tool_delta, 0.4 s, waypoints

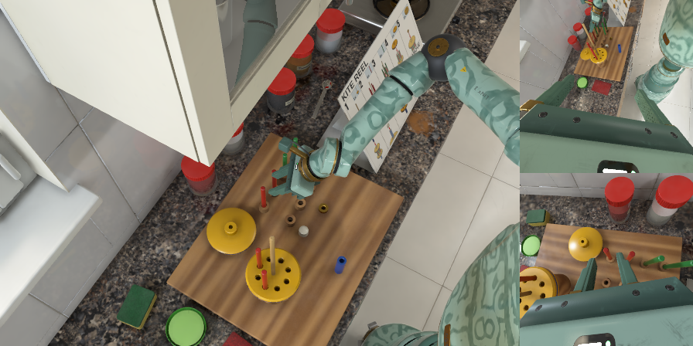R 1 1119 565, -61 78 11, 18 0 98, 36. L 34 814 -38, 4 67 74, 83 39 -39, 110. Camera 1325, -3 88 47, 100 3 0

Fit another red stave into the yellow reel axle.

R500500550501500500500 L500500500
